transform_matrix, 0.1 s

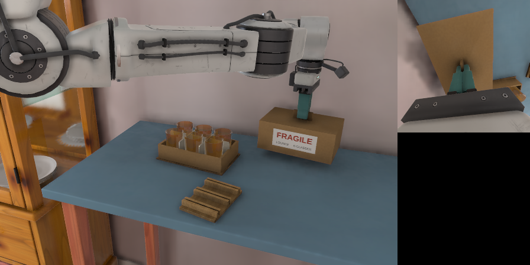R 944 -296 135, 0 0 -100, -100 8 0, 4. Base. Camera 8 -416 461, 83 40 -39, 43 -90 0
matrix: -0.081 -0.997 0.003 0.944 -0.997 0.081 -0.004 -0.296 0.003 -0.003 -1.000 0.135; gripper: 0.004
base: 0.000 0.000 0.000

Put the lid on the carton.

matrix: -0.080 -0.997 0.002 0.933 -0.997 0.080 -0.002 -0.273 0.002 -0.002 -1.000 0.179; gripper: 0.000
